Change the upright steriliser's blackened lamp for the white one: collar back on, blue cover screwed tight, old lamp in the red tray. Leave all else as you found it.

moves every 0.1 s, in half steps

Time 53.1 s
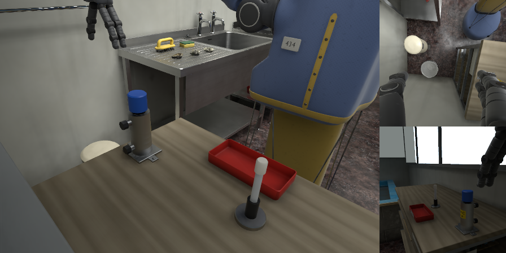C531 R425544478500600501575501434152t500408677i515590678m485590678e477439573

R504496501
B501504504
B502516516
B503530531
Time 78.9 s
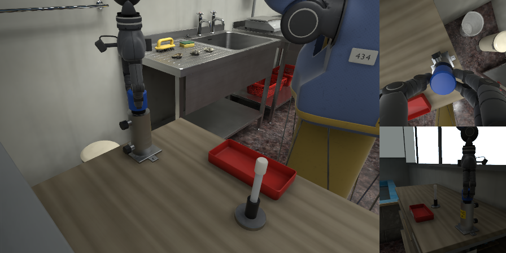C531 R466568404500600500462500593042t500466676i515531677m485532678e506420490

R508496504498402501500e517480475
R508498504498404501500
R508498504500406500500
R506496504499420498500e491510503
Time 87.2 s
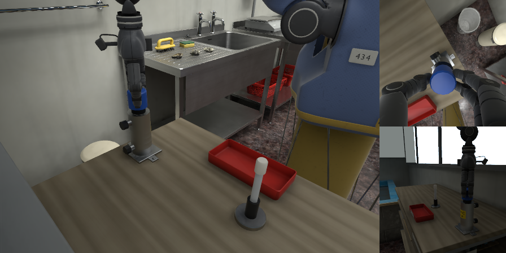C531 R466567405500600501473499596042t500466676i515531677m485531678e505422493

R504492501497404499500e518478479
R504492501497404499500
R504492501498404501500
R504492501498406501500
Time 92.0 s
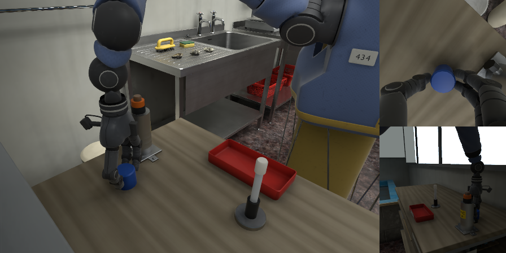C531 R461604368501600500519500598050t500462677i515535678m485536678e473460461

R503412503501524502500t500491500i500509500m500509500e510480528
R503388508501534502500t500494500e517468537
R505376515500538500500
R505374526502540499500
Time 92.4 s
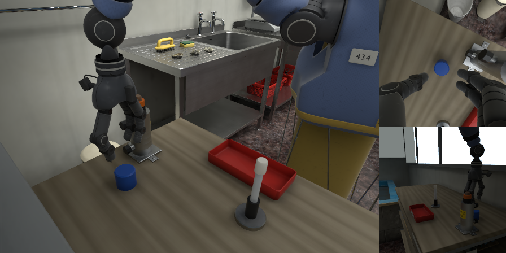C531 R462581370500600499542501591065t500455677i515543678m485543678e476454471

R507380544502542499500
R509390558502542499500
R510410571502538499500
R510428579504536499500
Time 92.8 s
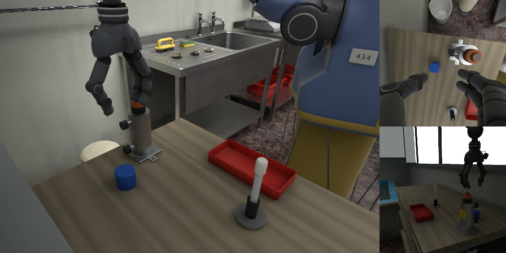C531 R463560383500600499567501574065t500455677i515543678m485543678e481449488

R513450580504534499500
R512474578502536499500
R511490576502538499500
R510514566504538499500e512510553
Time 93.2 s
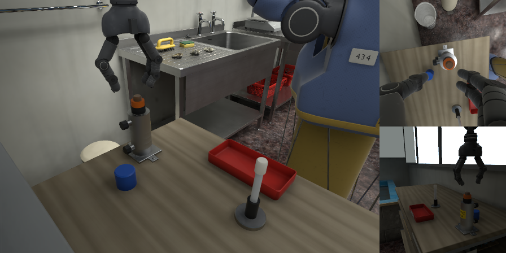C531 R465555400500600498585501553065t500455677i515543678m485543678e483454506

R509554545504538499500e521476518
R506572523504534499500e521462493
R505558509502524499500e510476486
R503532503501512502500e500498494
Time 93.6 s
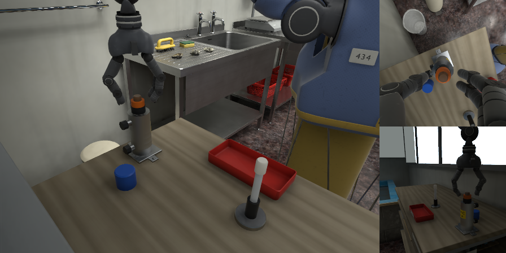C531 R466568404501600500594499534065t500455677i515543678m485543678e487448507

R501510504e494508502
R502500506e495508504
Re497506503
hold
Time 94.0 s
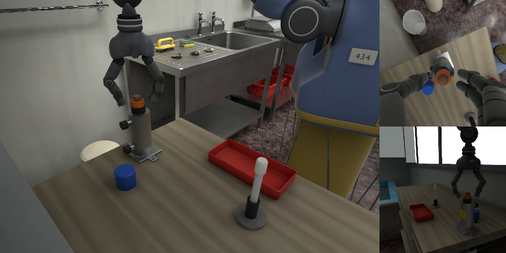C531 R466569405500600500594500533065t500455677i515543678m485543678e487448507

R504496499
hold
hold
hold
R501496502t500508500i500493500m500492500
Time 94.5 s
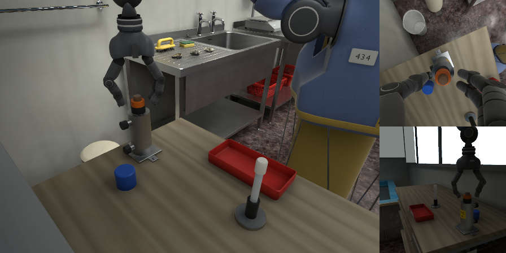C531 R466569405500600500594500533065t500456677i515543678m485543678e487448507

Rt500512500i500488500m500488500
R501496502t500512500i500488500m500488500
Rt500512500i500488500m500487500
Rt500512500i500488500m500487500
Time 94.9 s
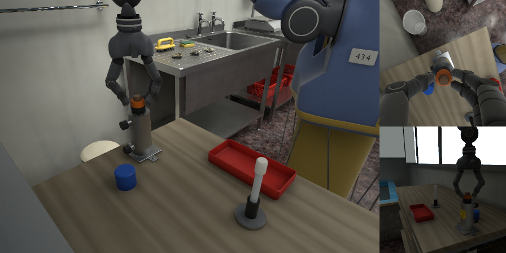C531 R465569405500600500594500533034t500471677i515528678m485528678e487448507

Rt500501500i500499500m500498500
Rt500505498i500496499m500496498
Rt500510496i500493498m500493497
Rt500514496i500490497m500490497
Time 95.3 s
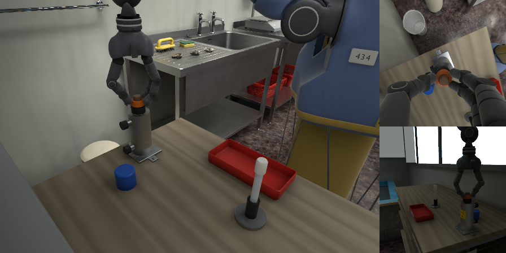C531 R465569405500600500594500533026t500475676i515524678m485525678e487448507

Rm500490497
Ri500491497m500489497
Rt500507498i500494498m500492498
hold
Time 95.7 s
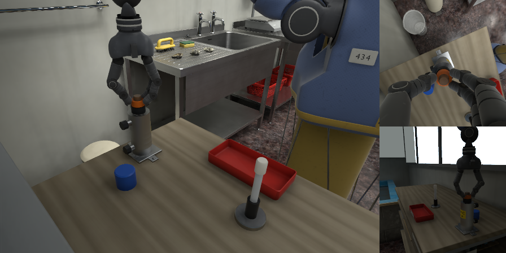C531 R465569405500600500594500533026t500476676i515524677m485524678e487448507

R503486501
R503474501
R504458501
R505444496
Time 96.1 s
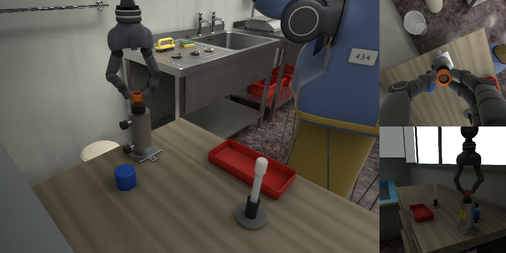C531 R465564405500600500594500533026t500475676i515524677m485524678e489446508

R514426478
R526418457
R542440431
R554472410t500509497i500493498m500492498
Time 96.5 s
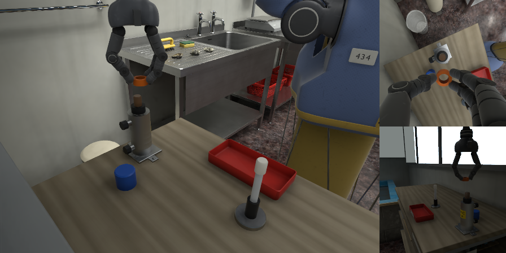C531 R470550395499600500594501533026t500475676i515524677m485524678e494437500

R557502400499502498500t500511496i500492498m500491497
R557518400t500512496i500491498m500489497
R555538409
R552556417i500491497
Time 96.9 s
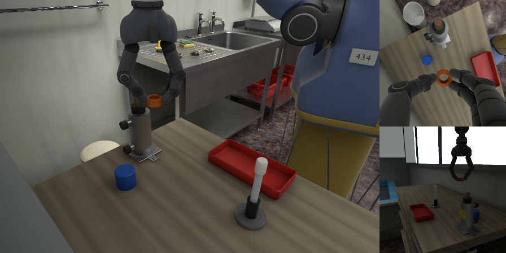C531 R483555372500600501594500533025t500476676i515524678m485524678e492432479

R542578431m500490497
R532594447
R524608464
R517612477
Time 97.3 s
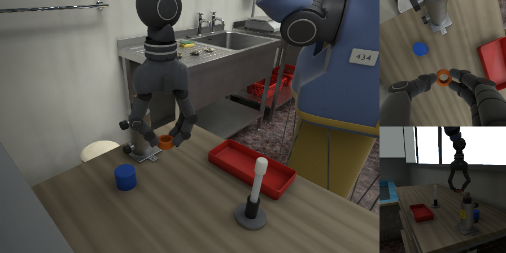C531 R489577361500600501594500533025t500476676i515524677m485524678e487438460

R512614485
R509614490
R505610496
R503600501
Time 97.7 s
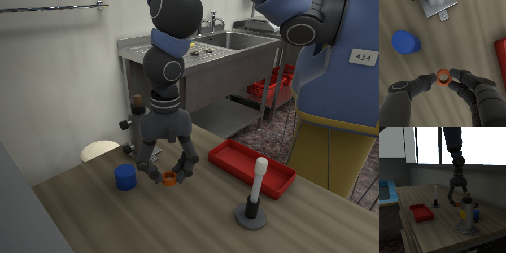C531 R490598358500600501594500533025t500476676i515524677m485524678e480449448

R503574501
R503544503
R503518503
Rt500510497i500493498m500491498
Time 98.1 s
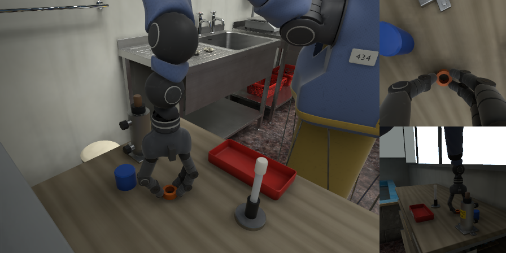C531 R490610359500600500594500533025t500476676i515524677m485524678e477455444

R503498501t500508497i500494498m500493498
hold
hold
hold
R503496501500502500500t500506499i500496499m500495499
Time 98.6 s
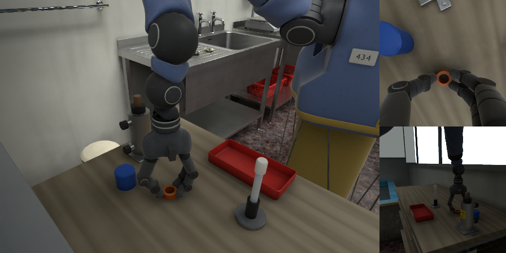C531 R490610359500600500594500533026t500475676i515524678m485524678e477455444

Rt500502500i500499500m500498500
R503496501500502500500t500499500i500501500m500501500
R503494501500502500500t500498500i500502500m500502500
R501478502500502500500t500497500i500503500m500503500
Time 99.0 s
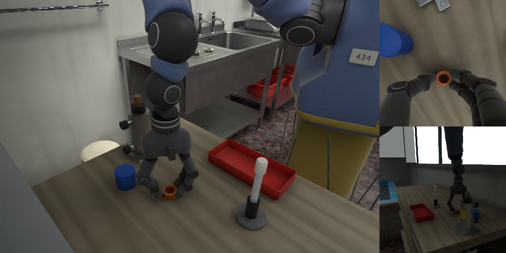C531 R490609359500600500595500531030t500473677i515526678m485526678e477455444

R500456506t500496500i500504500m500504500
R491432522t500490500i500510500m500510500
R480416541
R471410557
